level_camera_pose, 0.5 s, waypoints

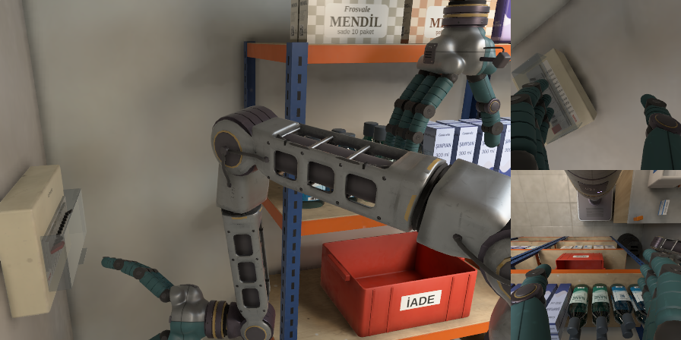R 421 208 895, 0 100 0, -97 0 -26, 202, tips 0 -119 232, 37 116 235, 0 116 235, -37 116 235. L -339 624 852, -99 2 11, -4 85 -53, 202, tips 0 119 232, 37 -117 235, 0 -117 235, -37 -117 235. Camera 1806, 0 30 95, 100 0 0
R605552474500600500403500474202t500500500i500500500m500500500r500500500 L415656463401502511496585447202t500500500i500500500m500500500r500500500

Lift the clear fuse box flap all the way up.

L411663465402494518485582445202
